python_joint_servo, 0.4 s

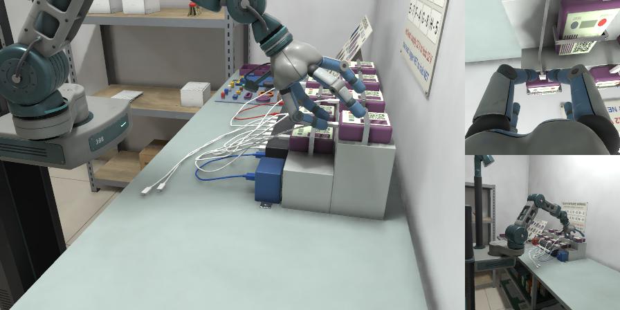R joints 61 -77 27 90 8 24 -32, 714 -21 1002, 63 6 -77, 55 66 50, 91, tips 0 -27 157, 27 0 157, 0 83 158, -87 0 158. Torso joints 571. Base. Camera 743 -795 1276, -26 86 -44, 96 28 -1
arm.servo_j([1.064, -1.350, 0.473, 1.564, 0.138, 0.423, -0.564])
arm.gripper.move(0.091)
arm.move_thumb(0.000, -0.027, 0.157)
arm.move_index(0.027, 0.000, 0.157)
arm.move_middle(0.000, 0.083, 0.158)
arm.move_ring(-0.087, 0.000, 0.158)
torso.move(0.571)
base.move(0.000, 0.000, 0.000)

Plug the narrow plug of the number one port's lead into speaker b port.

arm.servo_j([0.911, -1.169, 0.491, 1.324, 0.129, 0.858, -0.664])
arm.move_thumb(0.000, -0.027, 0.156)
